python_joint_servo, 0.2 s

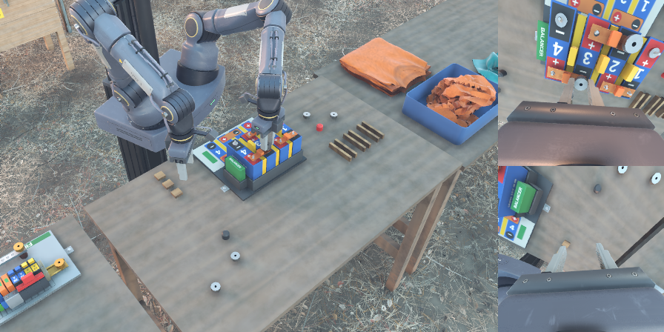R joints 11 7 -8 109 -21 59 -29, 371 -366 216, 1 0 -100, 34 -94 0, 57. L joints -15 67 42 69 -55 79 -124, 493 -105 152, 0 0 -100, 16 99 0, 24. Torso joints 585. Base. Camera 992 -1107 1213, -34 60 -72, 87 49 0
right.servo_j([0.190, 0.122, -0.141, 1.894, -0.361, 1.030, -0.502])
right.gripper.move(0.057)
left.servo_j([-0.264, 1.166, 0.737, 1.198, -0.959, 1.373, -2.173])
left.gripper.move(0.024)
torso.move(0.585)
base.move(0.000, 0.000, 0.000)

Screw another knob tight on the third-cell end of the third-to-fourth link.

left.servo_j([-0.250, 1.181, 0.778, 1.196, -0.995, 1.396, -2.507])
left.gripper.move(0.000)
